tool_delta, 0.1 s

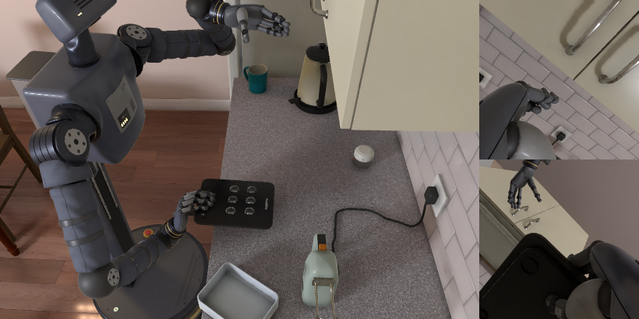R -114 938 740, 96 -27 -5, -25 -93 26, 9, tips 16 39 124, 20 64 125, 4 61 125, -12 58 122, -27 59 109. L 49 529 967, 44 19 -88, -89 5 -44, 96, tips 15 12 123, 21 -106 124, 4 -106 125, -13 -107 122, -28 -104 102. Camera 1014, -3 72 70, 100 4 0

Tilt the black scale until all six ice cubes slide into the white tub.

R452487504499499500491t499522490i500488495m500493496r500497499l500500499 L500500499
